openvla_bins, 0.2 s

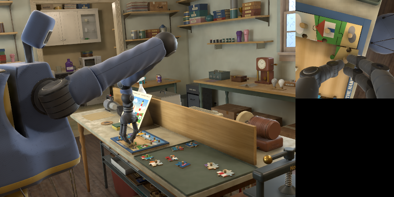R -109 253 1854, 4 98 19, -80 14 -58, 0, tips 0 -12 177, 15 14 179, -15 7 177. Base. Camera 656, -8 -98 -20

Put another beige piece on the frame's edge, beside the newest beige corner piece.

129 128 129 128 129 125 0 128 128 128 128 128 128 128 128 128 128 128 128
